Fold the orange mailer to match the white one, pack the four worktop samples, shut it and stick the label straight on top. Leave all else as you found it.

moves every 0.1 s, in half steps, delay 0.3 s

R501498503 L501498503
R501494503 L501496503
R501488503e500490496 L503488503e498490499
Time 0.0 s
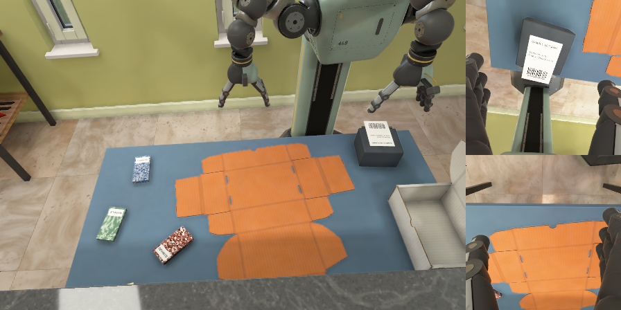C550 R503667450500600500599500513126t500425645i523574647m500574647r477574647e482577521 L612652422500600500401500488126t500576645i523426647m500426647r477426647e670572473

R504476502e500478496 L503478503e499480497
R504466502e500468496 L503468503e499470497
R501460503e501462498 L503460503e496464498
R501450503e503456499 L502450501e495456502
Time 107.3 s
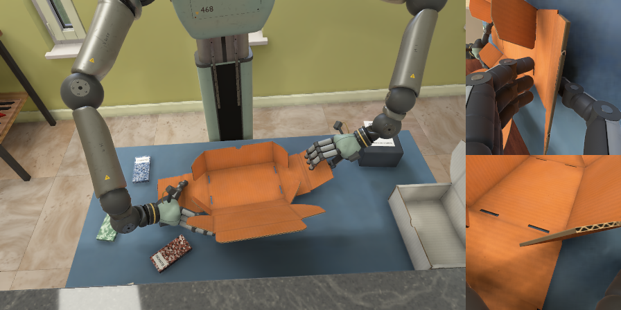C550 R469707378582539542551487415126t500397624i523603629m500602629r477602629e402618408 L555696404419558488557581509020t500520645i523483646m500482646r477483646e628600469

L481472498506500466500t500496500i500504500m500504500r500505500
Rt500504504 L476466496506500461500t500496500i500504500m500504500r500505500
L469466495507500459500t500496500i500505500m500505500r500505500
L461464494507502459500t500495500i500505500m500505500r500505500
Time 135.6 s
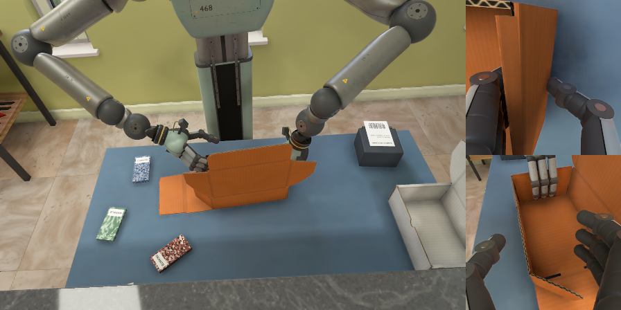C550 R481681408588545486488493401081t500447645i523545647m500546647r477545647e357612450 L531704401473596497595528514008t500511643i523486647m500486646r477486646e607598437

R554498521486518502500t500501500
R557498520486520502500t500505500
R557500519484520502500t500509500i500496500m500496500r500496500
R557500514484518502500t500501500i500499500m500499500r500499500e550572515
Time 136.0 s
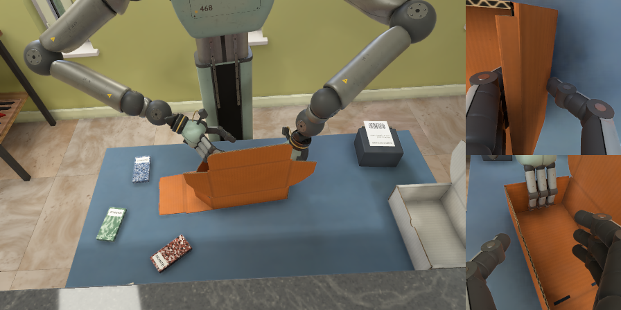C550 R492681412584545470475482405076t500450645i523543647m500543647r477543647e362622451 L531704401473596497595528514008t500511643i523486647m500486646r477486646e607598437

R556498507484518502500t500500499e556572516
R555498500485518500500t500499500i500502500m500501500r500502500
R553500493485516500500t500501500m500501500
R555500485489510500500t500501500i500501500m500501500r500501500
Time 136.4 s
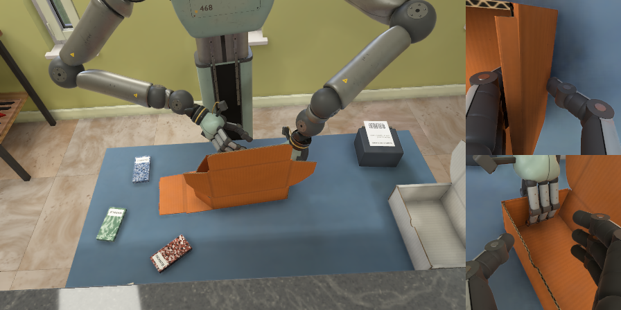C550 R505680414578541453463471412070t500455645i523541647m500542647r477541647e372638455 L531704401473596497595528514008t500511643i523486647m500486646r477486646e607598437

R554500478496506500500
R552502475
R546502479
R525498489
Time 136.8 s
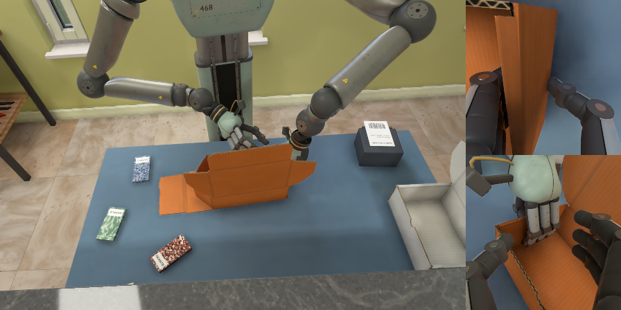C550 R518681409574538444455465418070t500455645i523543647m500542647r477543647e386650457 L531704401473596497595528514008t500511643i523486647m500486646r477486646e607598437

hold
R498498504
hold
R499502502
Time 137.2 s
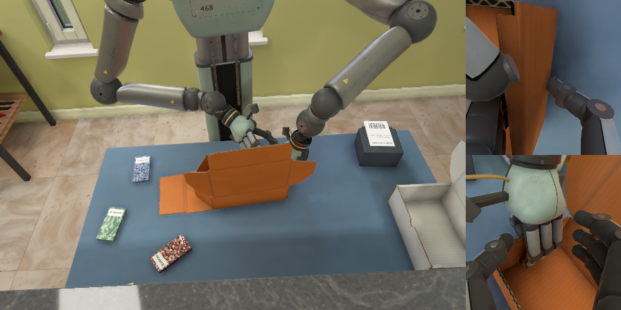C550 R523681407574538444455465418070t500455645i523543647m500542647r477543647e392653455 L531704400473596497595528514008t500511643i523487647m500486646r477486646e607598437

R499508502
R499514502
R497516501e501498494
R497518501 Lt500492497i500509496m500508497r500508497
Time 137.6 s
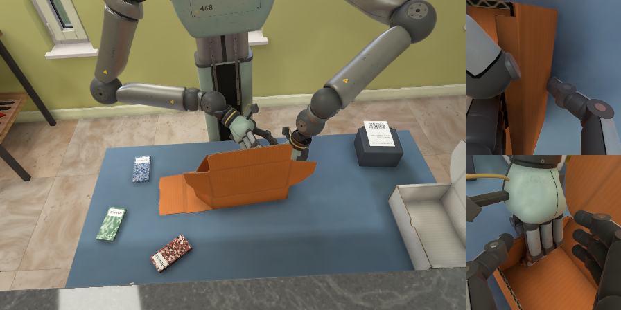C550 R523682407574538444455465418070t500455645i523543647m500542647r477543647e392653456 L531704401473596497595528514008t500511643i523487647m500486646r477486646e607598437

R496524500
R494532499t500498501
R492538499t500496501
R493542497t500494501
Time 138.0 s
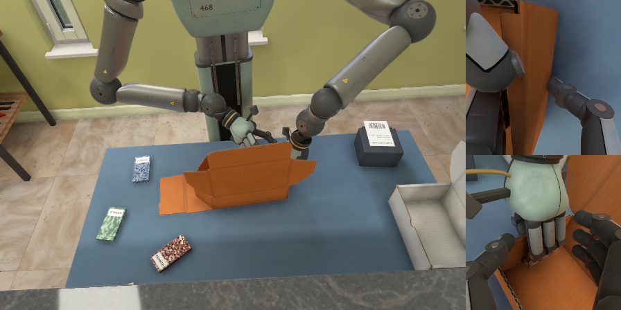C550 R523683408575536445455467417067t500458644i523543647m500542647r477543647e392653455 L531704401473596496595528514007t500512643i523488646m500488646r477488646e607598437

R491548496
R492550494t500491501
R492548494t500489501
Rt500488501
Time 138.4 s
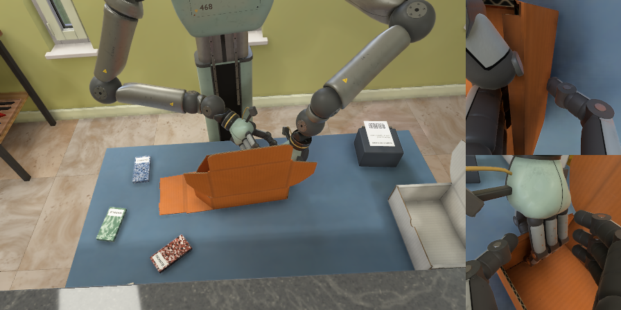C550 R523684408576535445454470417064t500461644i523543647m500542647r477543647e392653455 L531704401473596496595528514005t500512643i523489645m500489646r477489646e607598436

Rt500486501 Lt500491497i500506498m500505498r500505498
Rt500485501
R492544494t500484501
R491514496t500483501
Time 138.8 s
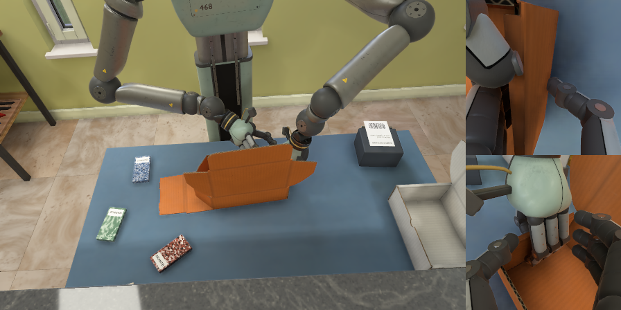C550 R523684408577534446454471416064t500461644i523543647m500542647r477543647e391653455 L531704401473596496595528514005t500512643i523489645m500489646r477489646e607598436

R491478496t500483501
R468468503t500485500e473482497
R433468512t500492500e439460504
R412480516t500505500e421448511
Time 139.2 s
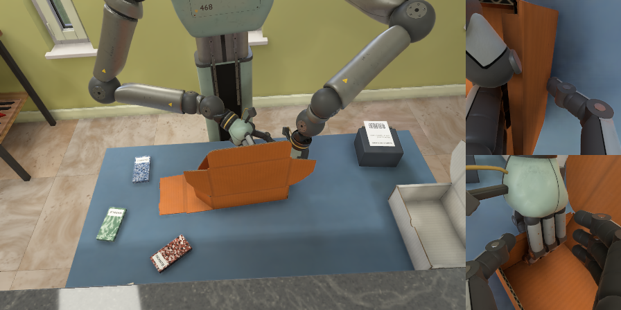C550 R522683407575538445455469417073t500452645i523543647m500542647r477543647e391652455 L531704400472596497595528514005t500511643i523489646m500489646r477489646e607598436

R412484516t500509500
R443490510t500510500
R479496504
hold
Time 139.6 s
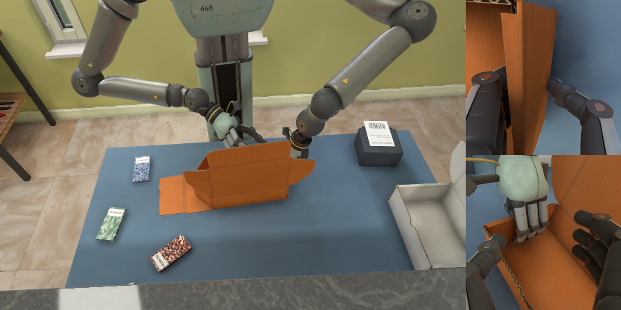C550 R504678410574538444455465418075t500450645i523543647m500543647r477543647e376642457 L531704401473596497595528514005t500511643i523489646m500489646r477489646e607598437

hold
hold
hold
R499500502
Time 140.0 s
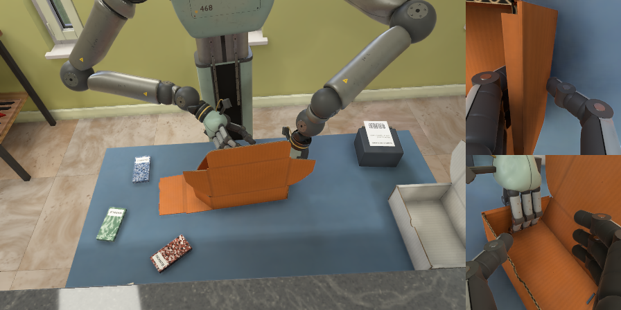C550 R503677410574538444455465418070t500455645i523543647m500543647r477543647e373640458 L531704400472596497595528514005t500511643i523489646m500489646r477488646e607598437

R499502502
hold
hold
Lt500490496
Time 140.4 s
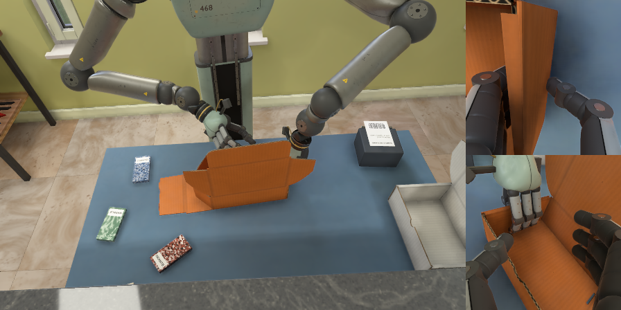C550 R503678410574538444455465418070t500455645i523543647m500543647r477543647e373640458 L531704401472596497595528514005t500511643i523489646m500489646r477488646e607598437

hold
Lt500494498i500504498m500503499r500503499
Lt500499500i500501500m500501500r500501500
Lt500501500i500499500m500499500r500499500
Lt500501500
Lt500501500i500499500r500499500
Lt500501500m500499500
Lt500504500i500496500m500496500r500496500
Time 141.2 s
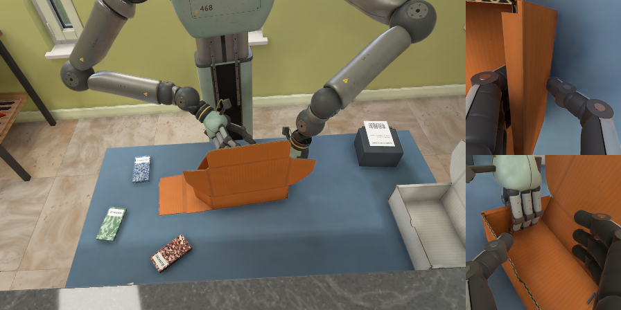C550 R503678410574538444455465418070t500455645i523543647m500543647r477543647e373640458 L531704401472596497595528514008t500513644i523487646m500487646r477487646e607598437

Lt500511500i500492500m500491500r500492500
Lt500515501i500489500m500489500r500489500
Lt500515501i500487500m500487500r500487500
Lt500514501i500487500m500487500r500487500
hold
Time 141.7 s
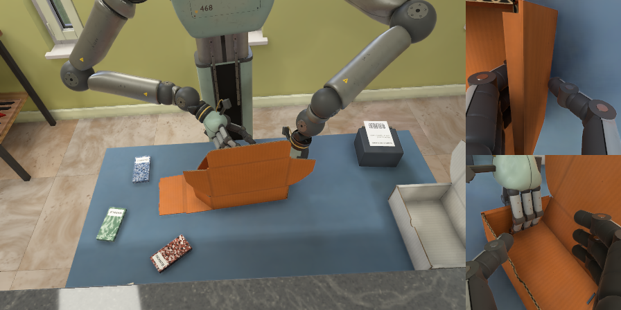C550 R503678410574538444455465418070t500455645i523543647m500543647r477543647e373640458 L531704401472596497595528514019t500518644i523482646m500482646r477482646e607598437

Lt500507500
Lt500507500
Lt500506501i500499500
Lt500506501
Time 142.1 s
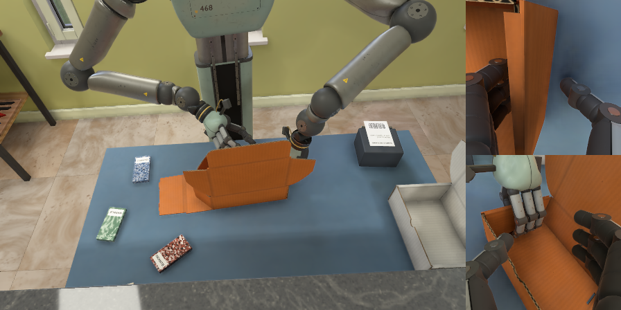C550 R503678410574538444455465418070t500455645i523543647m500543647r477543647e373640458 L531704401472596497595528514045t500531644i523469647m500468646r477469647e607598437

Lt500506501
hold
Lt500506501
hold
L501500503t500506501
hold
L499500502501500494500
L497500503502500481500t500505501e461488463
L491502500504500471500
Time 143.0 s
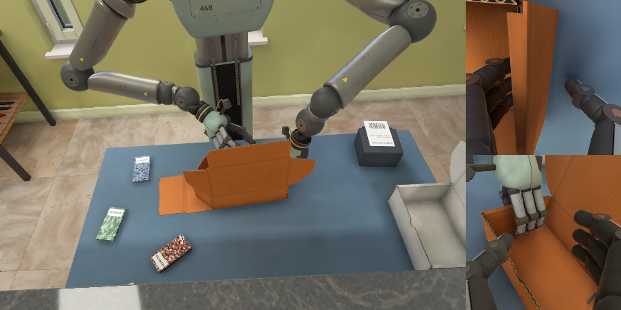C550 R503678410574538444455465418070t500455645i523543647m500543647r477543647e373640458 L531703401473596497595528514051t500535645i523468647m500467646r477467646e607598436

L488500497505500465500t500500501
L487500499505502463500t500497499
L489500500505502465500t500496499
L491502500504500471500t500496499
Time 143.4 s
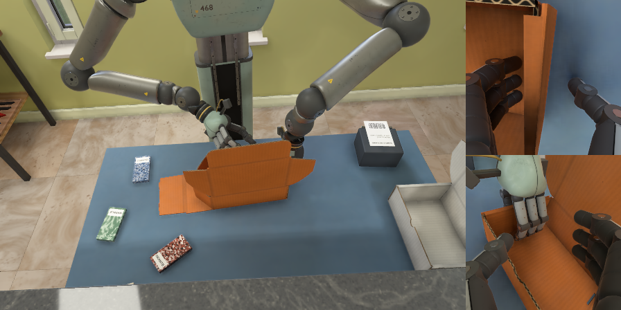C550 R503678409574538444455465418070t500455645i523543647m500543647r477543647e373640458 L529704400495600500599505514055t500539646i523468647m500467646r477467646e595596427

L496506500501500483500
L499508502
L504510502m500499501r500498501
Li500498501r500497501
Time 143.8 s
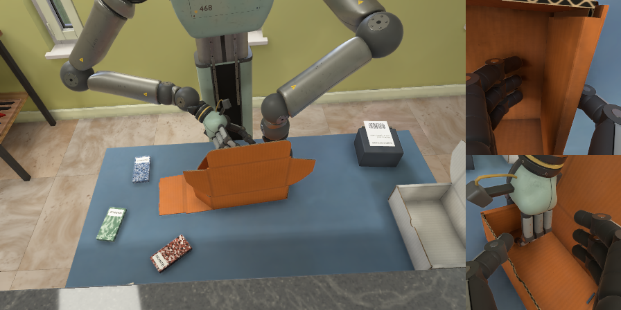C550 R502678410574538444455465418070t500455645i523543647m500543647r477543647e373640458 L528704400512599502598488514050t500535645i523468646m500468646r477469646e580596419

Lm500498501
Li500497501r500496501
hold
L505516502m500497501
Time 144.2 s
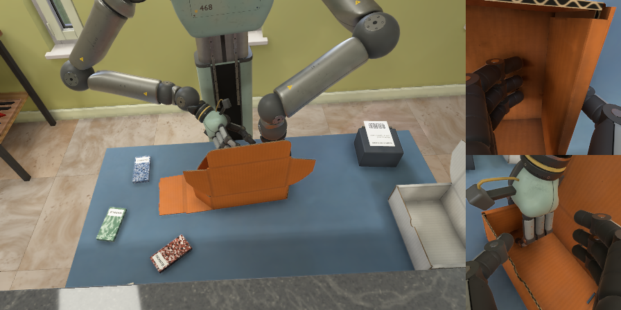C550 R503678410574538444455465418070t500455645i523543647m500543647r477543647e373640458 L528704400511599501598489513049t500535645i523468646m500468646r477469646e580596419

L505520502i500496501r500495501
Lm500497502r500494502
Lm500496502
Li500495502r500493502
hold
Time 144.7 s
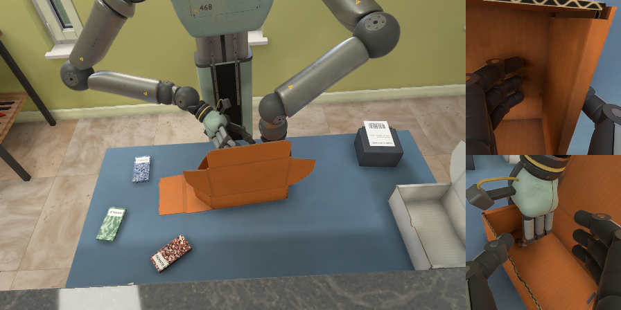C550 R502678410574538444455465418070t500455645i523543647m500543647r477543647e373640458 L528704400510599501599490513049t500535645i523469646m500469646r477469646e580596419

R488504497504494502500t500497500i500504500m500504500r500504500 L505520502i500494502m500495502r500492502
R458516492515478506500t500494500i500507500m500507500r500507500 L505524502
R428518484525466509500t500493500i500507500m500507500r500507500 Li500494502m500495502r500492502
R413502470528462510500 L505526502r500491502
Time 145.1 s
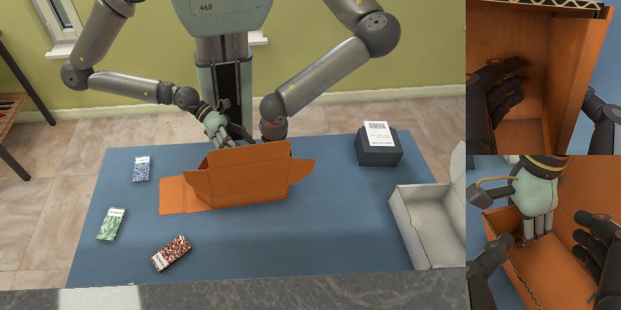C550 R502678410574539445457466417071t500455645i523543647m500543647r477543647e372638457 L528704400510599501599490513049t500535645i523468646m500468646r477469646e581596419

R408484462529460508500 Li500493502
R410472456529458504500 Lm500494503r500490503
R410468452528458501500 Lm500493503r500489503
R412468452528458497500 Li500492503
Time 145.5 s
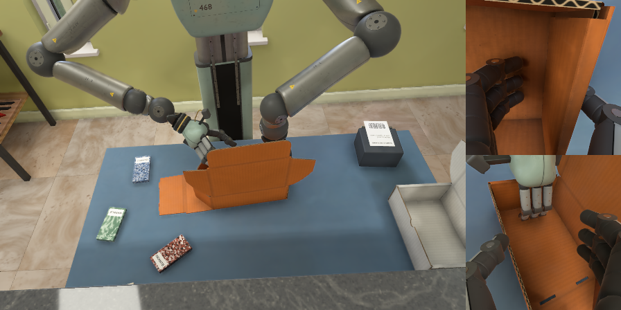C550 R485679405583550474482480404083t500449645i523550647m500550647r477550647e359615448 L528704400510600501599490513049t500535645i523469646m500469646r477469646e581596419

R426472446524466495500 Lr500488502
R462482433512482497500e526500450 Li500491502r500488502
R496496429 Lm500492502
R508502427500498500500 Lr500487502
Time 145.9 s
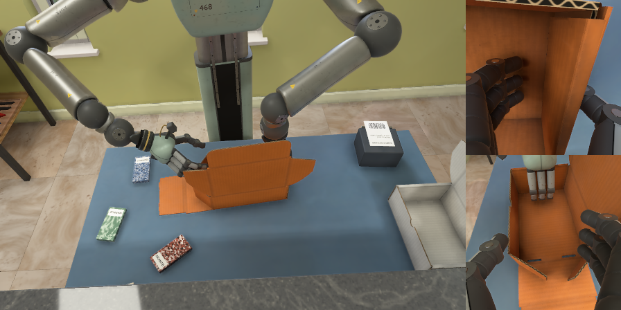C550 R466673394586551508511498401084t500448645i523550647m500550647r477550647e358605442 L528704400509600501599491513049t500535645i523468647m500468647r477469647e581596419

R498508449500498500500
R474516504497496501500 Li500491502r500487502
R455526552493496501500 Li500491502m500492502r500487502
R449534572493496501500 L503526503
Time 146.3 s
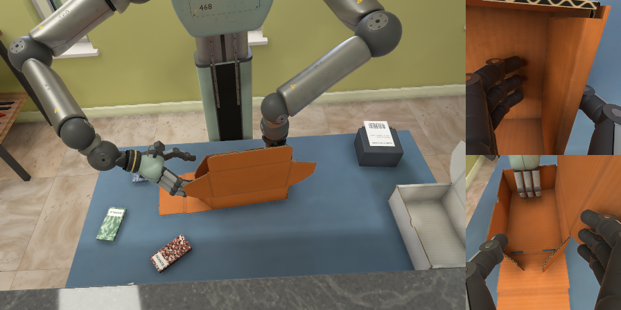C550 R465674381586550512514500401084t500448645i523550647m500549647r477550647e365608433 L528704400509600501599491513050t500535645i523468647m500468646r477468646e581596419

R459546558493494501500 Li500490502r500486502
R481566529493494501500
R498584504493494501500 Lm500492502
R507592490493496501500
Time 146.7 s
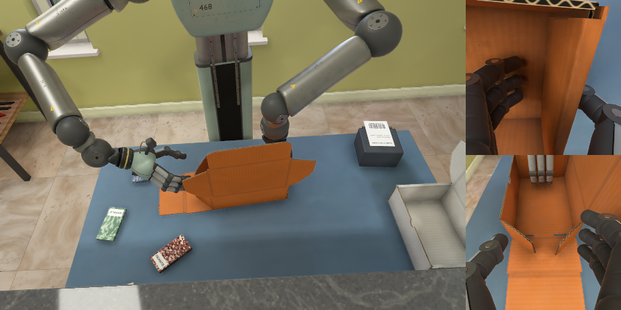C550 R455681393585551513518495402084t500448645i523550647m500550647r477550647e358605442 L528704400510600501599490513050t500535645i523468647m500467647r477468647e581596419

R523578488495496502500e537542470 Lm500492502r500486501
R551544498497498503500e531530474
R572514505 Lr500485501
R580502511
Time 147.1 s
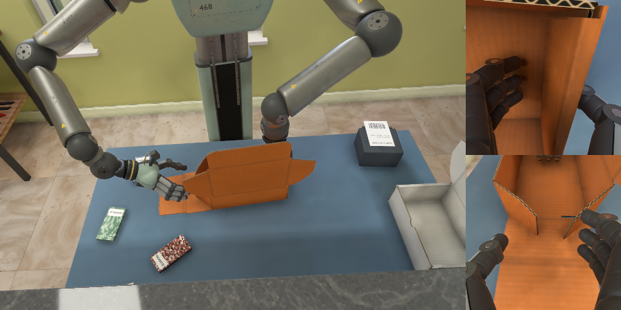C550 R458701392584552514522490403084t500448645i523550647m500550647r477550647e365614437 L528704400509600501599490513050t500535645i523467647m500467647r477468647e582596419

R578502512t500498500i500502500m500502500r500502500
R569502511t500494500i500507500m500506500r500506500 Lr500487502
R556500507t500489500i500511500m500509500r500509500 Li500490501
R540498504t500489499i500512499
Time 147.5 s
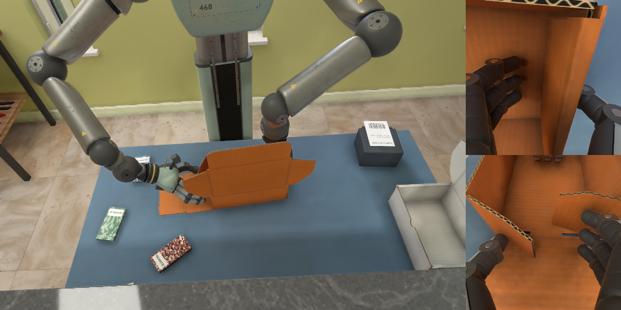C550 R472702394584553513522490403085t500448645i523550647m500550647r477550647e370620434 L528704400509600501599490513051t500535645i523467647m500467647r477466646e581596419

R523498503t500489499i500510499
R516500503t500491498 Lr500488502
R515500505
R517500505
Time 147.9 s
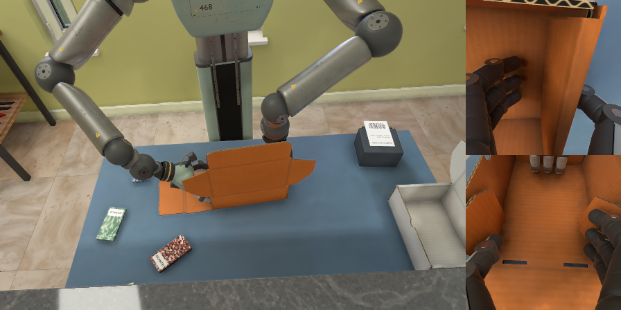C550 R480702395584553513522489403100t500441645i523561646m500558647r477558647e373623433 L528704400509600501599491513051t500535645i523467646m500467647r477466646e581596419

R502500505t500502500i500498500m500498500r500498500
R463498499t500504500i500493501m500495500r500496500
R423496492i500489501r500496500 Lr500489502
R401492487i500495500m500495500r500496500e460458515
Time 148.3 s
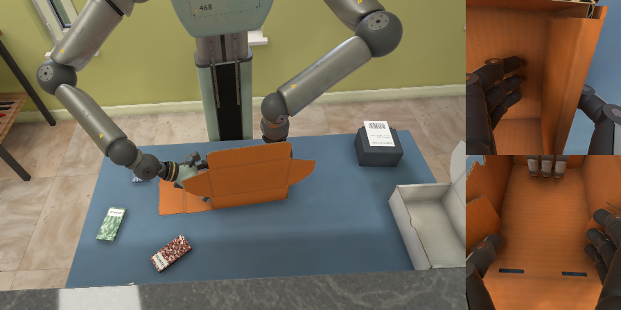C550 R482701395584553513522489403100t500441645i523563646m500558647r477558647e374624432 L528704400509600501599491513051t500535645i523467646m500467646r477466646e582596419

R412490487t500501500i500496500m500495500r500496500 Li500491502
R451492492t500501500i500496500r500495500 Lr500490502
Rt500502500i500496500
Rt500503500
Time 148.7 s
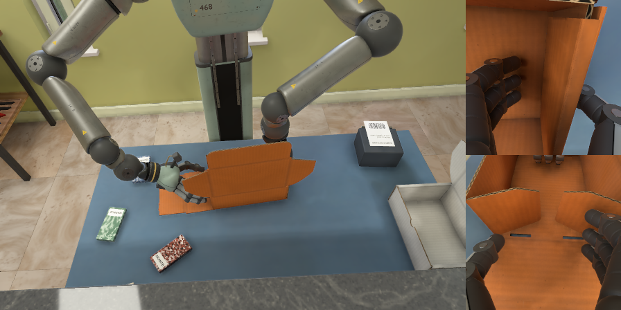C550 R463700393584553513522489403090t500444645i523554647m500552647r477553647e367616436 L528704400510600501599490513051t500535645i523467646m500467647r477466646e582596419

R503500499t500501500i500499500m500499500
Rt500510500i500495500m500494500r500494500
Rt500502500i500499500m500499500r500499500 Lr500490502
R503500497t500504500i500498500m500499500r500499500
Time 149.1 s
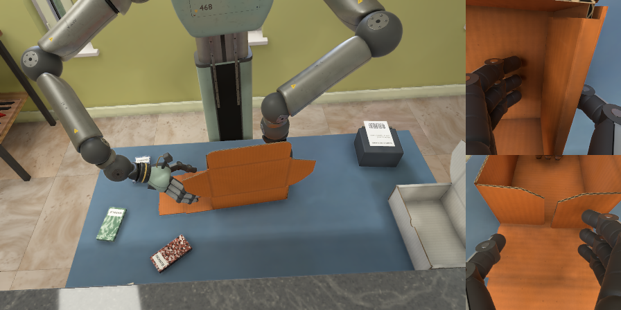C550 R463700393584553513522490403087t500446645i523551647m500550647r477550647e366616436 L528704400509600501599491513051t500535645i523467647m500467647r477466646e582596419

Rt500498500i500502500m500503500r500503500
R502500496 Lr500491502
hold
hold
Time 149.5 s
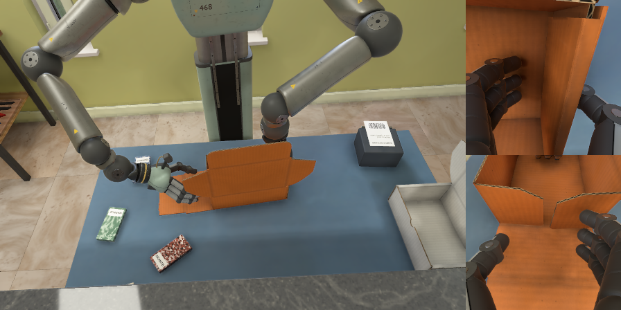C550 R463700393584553513522490403082t500449645i523549647m500548647r477548647e366616436 L528704400509600501599491513051t500535645i523467647m500467647r477466646e581596419

R483494499t500502500i500499500m500499500r500499500 Lr500491503
R462488497496498498500t500506500i500496500m500496500r500496500
R454486495477486497500m500495500r500495500
R457488494457474494500i500496500m500495500r500495500
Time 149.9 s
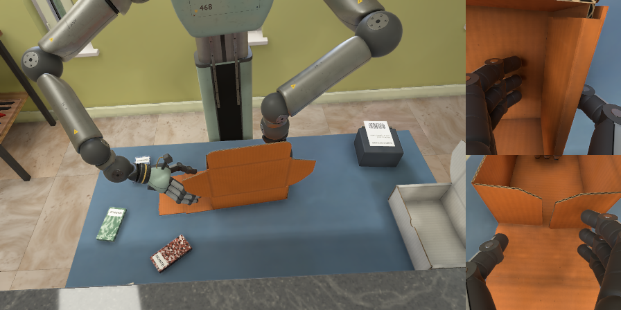C550 R461699392584553513522490403084t500448645i523550647m500550647r477550647e366615436 L528704400509600501599491513050t500535645i523467647m500467647r477466646e581596419

R457486494442464492500i500496500m500496500r500496500 Lr500491502
R455486493436460492500
R455486493434458491500t500501500
R457488494432458490500t500499500
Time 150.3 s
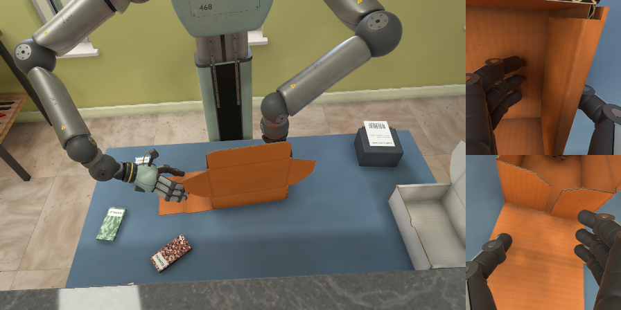C550 R451696391584553513537462415074t500453645i523546647m500545647r477545647e362610438 L528704400509600500599491513050t500535645i523467647m500467647r477467647e582596419

R457492494432458490500t500504500i500497500m500497500r500497500
R455498493434460491500t500501500i500499500m500499500r500499500
R457508494434460491500t500503500i500498500m500498500r500498500
R461516494436460492500t500500499i500501500m500501500r500501500
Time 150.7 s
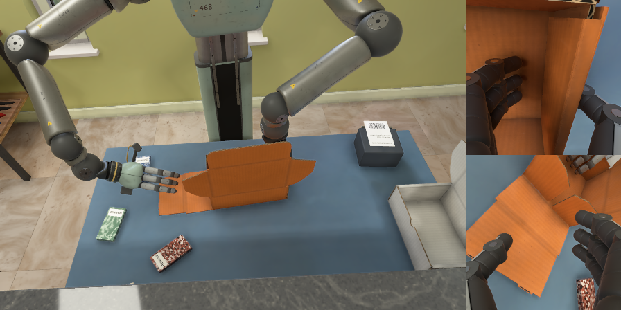C550 R441694390584553512553426459072t500454645i523543647m500543647r477543647e359605439 L528704400509600501599491513050t500535645i523467647m500467647r477467647e582596419

R478512495460476496500 Li500489501m500491501
R494504499487492499500 Lr500492502
hold
R503498499500500500500
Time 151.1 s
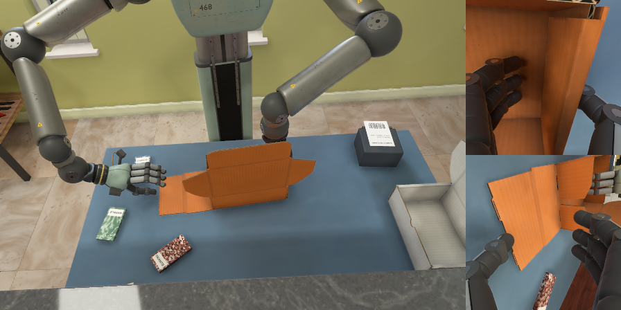C550 R433696389584553511553415506070t500455645i523543647m500542647r477542647e359603439 L528704400509600501599491513050t500535645i523467647m500467647r477467647e582596419

R503500499
R503502499
R502504501
R502506501
R501506498
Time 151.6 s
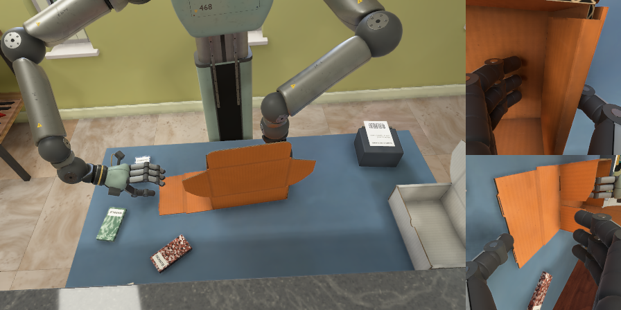C550 R433696389584553512552415507070t500455644i523543647m500543647r477543647e359603439 L528704400509600500599491513050t500535645i523467646m500467646r477466647e582596419

R501506498
R502506501 Lm500491502
R504506502 Lr500493502
R503506499
